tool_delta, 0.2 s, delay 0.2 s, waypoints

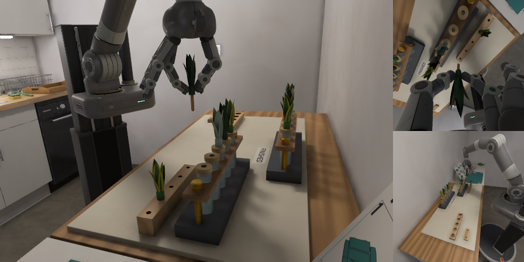R -17 90 642, -3 99 13, -98 -1 -19, 11, tips 0 -19 176, 30 101 173, 0 16 178, -30 107 171. Camera 380, -2 30 95, 100 5 0

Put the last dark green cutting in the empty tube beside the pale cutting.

R560484461501500500489t500505498i500500500m500492497r500500500
